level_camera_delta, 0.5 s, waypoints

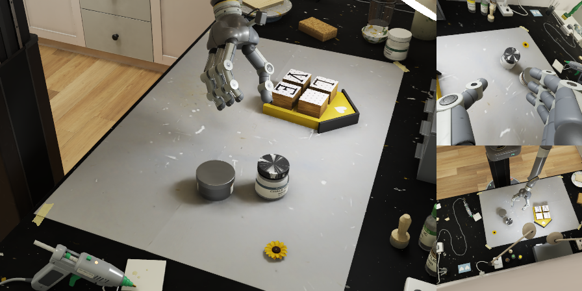R 71 634 1005, 22 69 -69, -78 -30 -54, 84, tips 0 -58 176, 30 49 178, 0 50 178, -30 50 178. Base. Camera 782, 1 61 79, 100 -2 0

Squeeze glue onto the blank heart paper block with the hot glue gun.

R424504405487519496493t500505500i500499500m500497500r500498500 B500500500
